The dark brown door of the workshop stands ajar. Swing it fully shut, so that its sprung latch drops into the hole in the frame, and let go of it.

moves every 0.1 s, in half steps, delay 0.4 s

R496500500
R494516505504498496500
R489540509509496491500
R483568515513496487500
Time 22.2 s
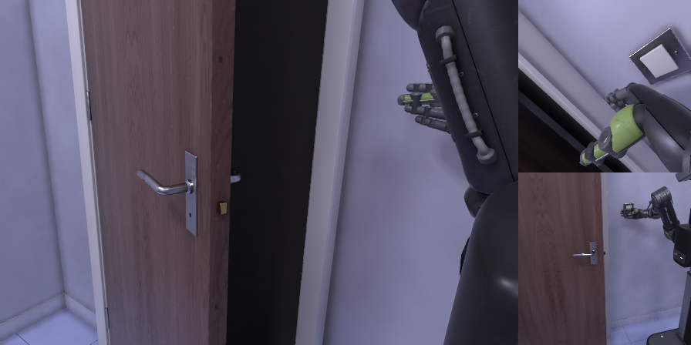C518 R565518414409506541541499591084t516498613i525600610m507602614r489602610l471598591e537482337

R480586520515496483500
R476600520518494481500
R471606516518494479500
R463610507518496477500
R456608498516496477500
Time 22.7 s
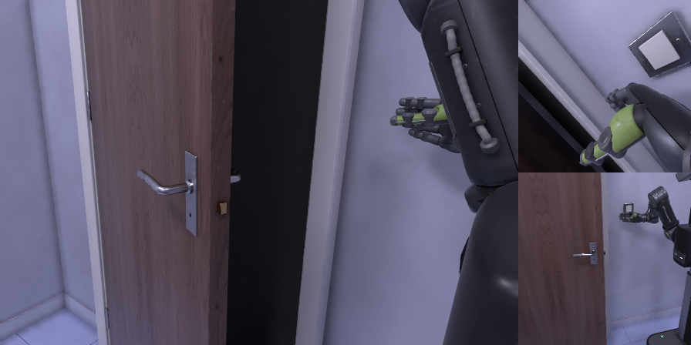C518 R563531417408511539537487592084t516498613i525600610m507602614r489602610l471598591e542483348

R450606492516496477500e538556573
R445602486516496477500e543554564
R438596477516496477500e526558554
R431590466514496477500e500564546
R425582460514496475500
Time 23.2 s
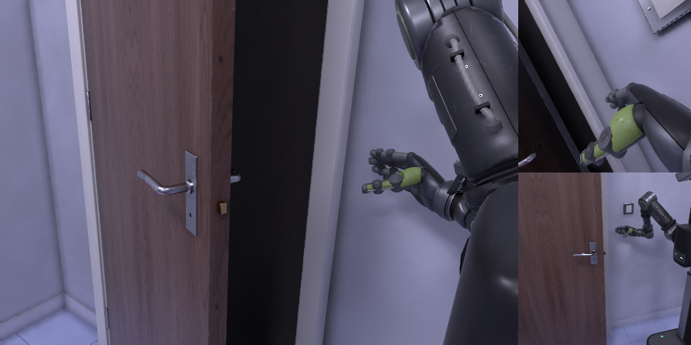C518 R553558419410522537529467590084t516498613i525600610m507602614r489602610l471598591e551494368

R420574453512496475500
R416566449512498475500
R410556445512498475500
R407546440510500473500
R403536436508500473500
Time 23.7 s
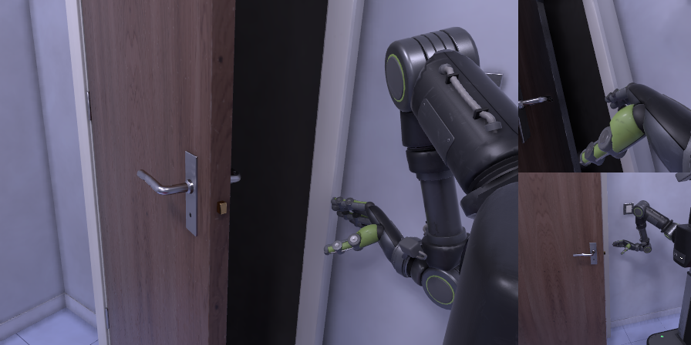C518 R536581411414535538518451585084t516498613i525600610m507602614r489602610l471598591e552508378

R399524436508502473500
R395514433506502472500
R395502435504504474500
R395490437502506474500
R392476443502508474500
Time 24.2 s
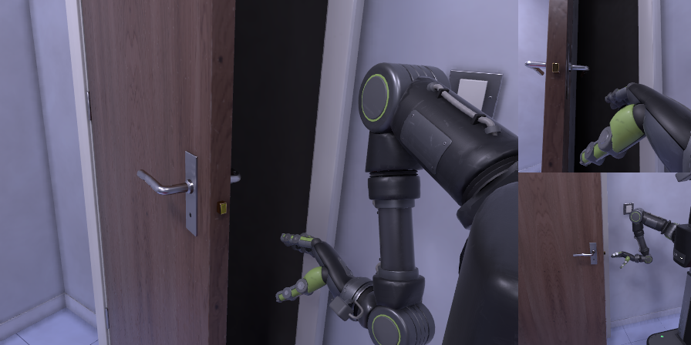C518 R513592396425549544507440580084t516498613i525600610m507602614r489602610l471598591e545517380

R394464449500510476500
R399450458498512478500
R402436466496514478500
R409422479496514478500
R418410491494516479500
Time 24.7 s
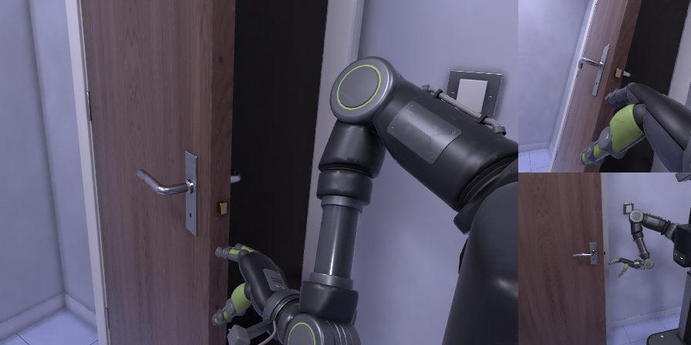C518 R487589381442564550499438578084t516498613i525600610m507602614r489602610l471598591e536516376

R431404508491518481500
R442398523491518483500
R459398541491518483500
R474400554491520483500
R489414561491520485500
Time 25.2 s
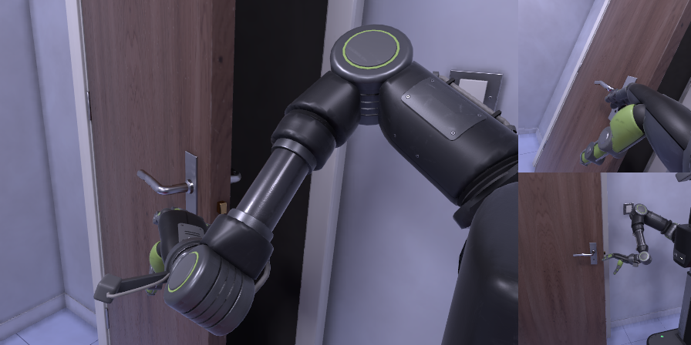C518 R467571377460575553499441581084t516498613i525600610m507602614r489602610l471598591e533508370

R501428566491520487500
R513446565491522487500
R519464558491522487500
R528482550491522487500
R538492547491522487500
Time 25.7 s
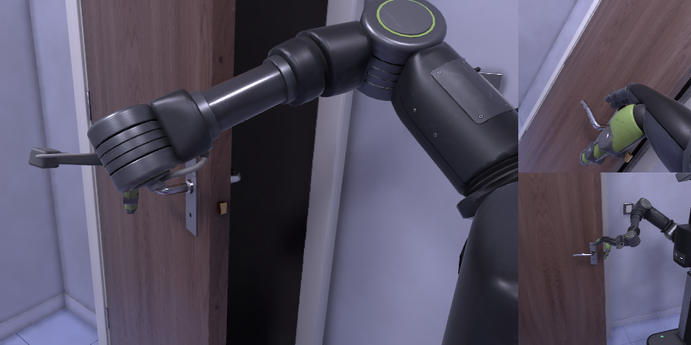C518 R461545391483584551507449586084t516498613i525600610m507602614r489602610l471598591e538499367

R550498552491524489500
R561500561491524489500
R567500566491522491500l498504498
R569498568493518491500
R569500570496512494500
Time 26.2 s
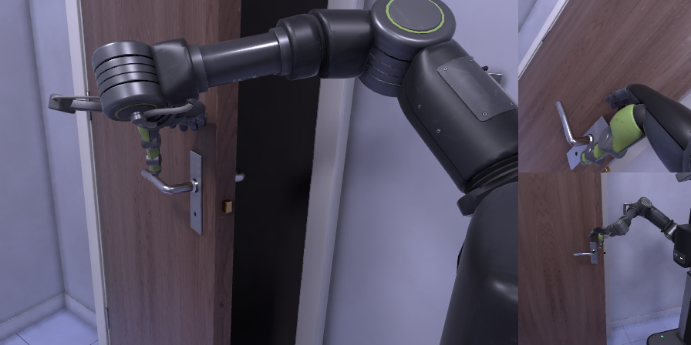C518 R470540404502589545518456588084t516498613i525600610m507602614r489602610l472595592e541499368

R570502572500508496500l500499500
R568502574l500499500
R566502574
R559502569502502500500r499502499l501499501
R551502564
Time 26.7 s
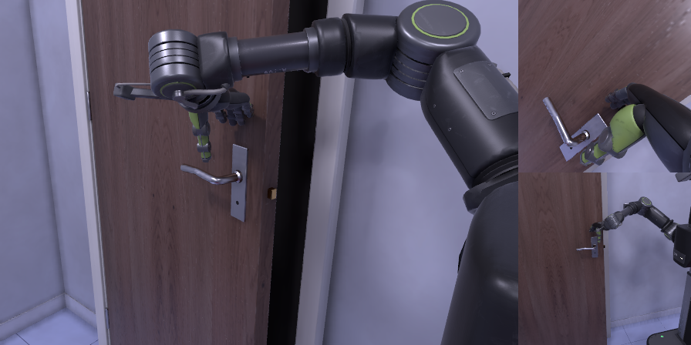C518 R490539422513591539528459587084t516498613i525600610m507602614r489601610l470598591e553501374

R543502560r500501500
R538500553502500498500l500501500
R534500547504498498500
R529500542504496498500
R529508542
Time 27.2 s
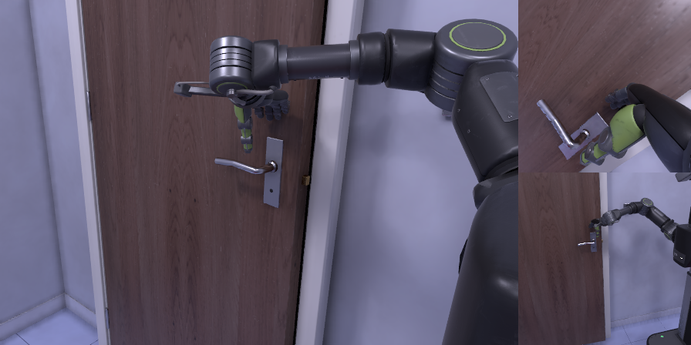C518 R505540439513591539529458586084t516498613i525600610m507602614r488603609l471597591e566505377

R530512549498500500500r497512497
R534514551m499507499r497515496l499503499
R532516549m499509498
R518514528m499510498r496517494l499505497
R505514506m498514497r496521493l498507496
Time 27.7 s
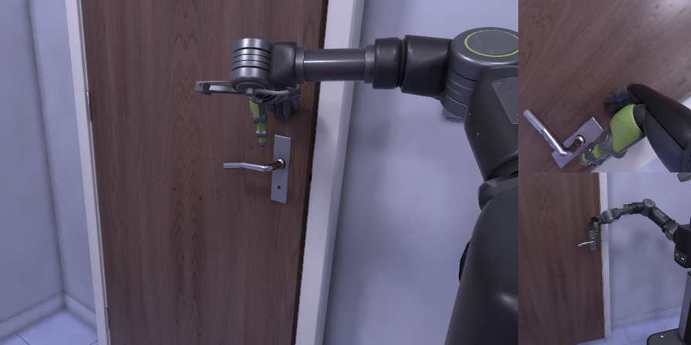C518 R510538445514589543526455585084t516498613i525600610m507595615r491589613l472593593e571507378

R489514485m498515497r495524492l498508496
R471510462496500504500m498514497r494522492
R459504438m498510497r494518492l500501500
R454498422m500499500r496508496l501498501
R453498414m501494502r502496502l501497502
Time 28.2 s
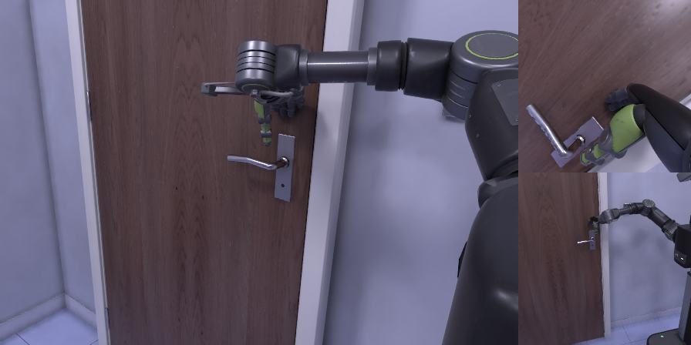C518 R511539447514589542526455585084t516498613i525600610m507601615r491596611l470598590e571507378

R458500418m501493502r503491505e486492497
R464502423r503492504
R470502423r502494503
R472502427r501496502
R477500438
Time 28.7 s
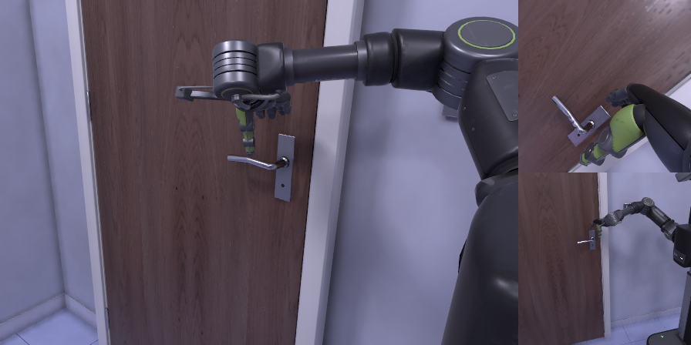C518 R502539429513590542527456586084t516498613i525600610m506605614r487609607l471597591e565503376

R483502461e499488490
R491502483
hold
hold
hold
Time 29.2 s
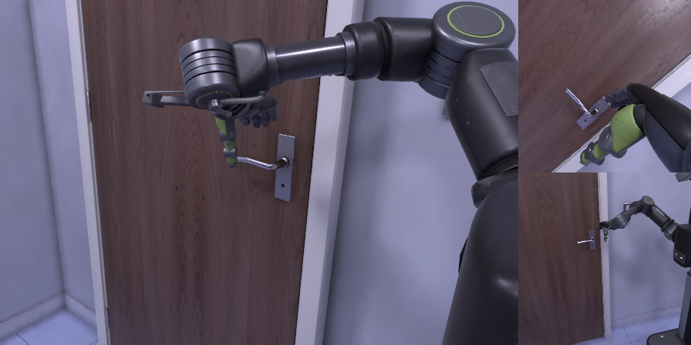C518 R496539412513590542527456586084t516498613i525600610m506603614r489602610l471597591e560499373

hold
R494502500
R492502499
hold
hold
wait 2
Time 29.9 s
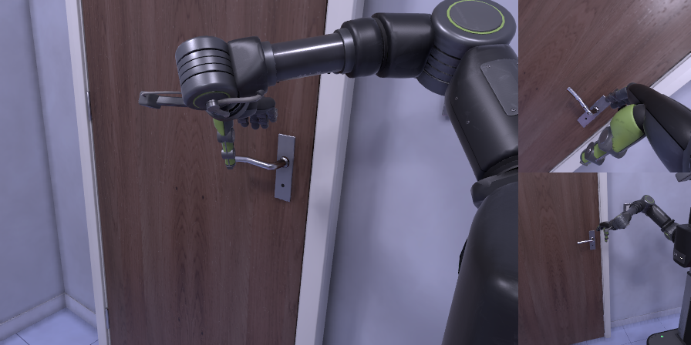C518 R496540412513590541527457586084t516498613i525600610m506603614r489602610l471597591e559498373

hold
hold
hold
hold
hold
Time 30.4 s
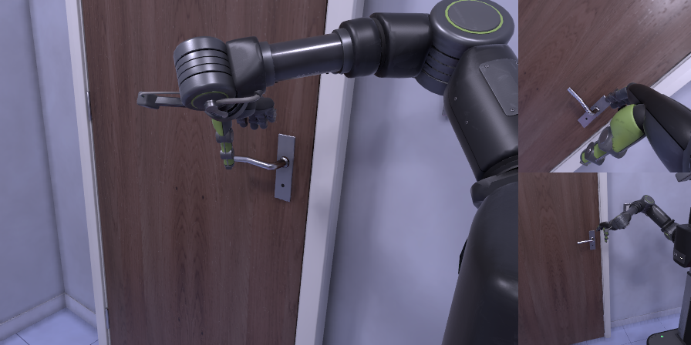C518 R495540412513590541527457586084t516498613i525600610m506603614r489602610l471597591e559498373

hold
hold
hold
hold
hold
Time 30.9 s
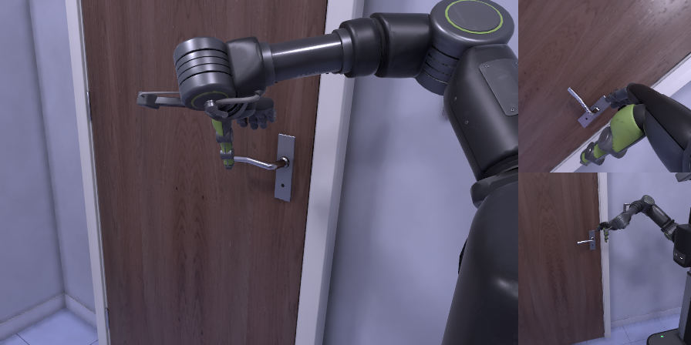C518 R495540412513590541527457586084t516498613i525600610m506603614r489602610l471597591e559498373

done
